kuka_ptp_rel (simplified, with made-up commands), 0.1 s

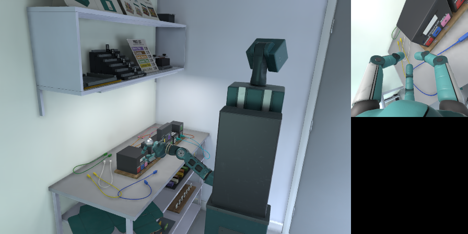R joints -78 11 104 30 -20 152, 166 576 1014, 4 84 -54, -2 -54 -84, 27, tips 0 -22 153, 19 11 152, -18 11 152. Torso joints 698. Base. Camera -1010 -77 1671, 89 36 -30, 39 -92 4

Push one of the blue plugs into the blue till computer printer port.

PTP_REL {A1 0.01, A2 -0.03, A3 -0.22, A4 0.36, A5 0.21, A6 -0.38}
GRIP(26.7)
SET_torso({t1 -9.2})
